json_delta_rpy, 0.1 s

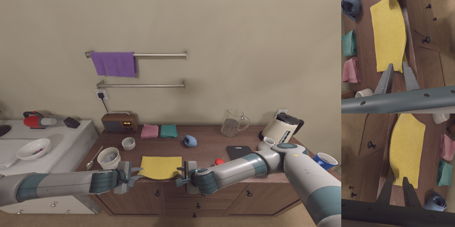R 484 -49 146, 54 31 -78, 82 1 57, 26. L 484 177 143, 54 -31 -79, -83 0 -56, 26. Base. Head 0 35. Camera 143 1 801, 82 0 -58, 0 -100 0

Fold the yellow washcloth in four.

{"right": {"position": {"x": -3.0, "y": -1.5, "z": 1.3}}, "left": {"position": {"x": -3.3, "y": 1.5, "z": 0.9}}}
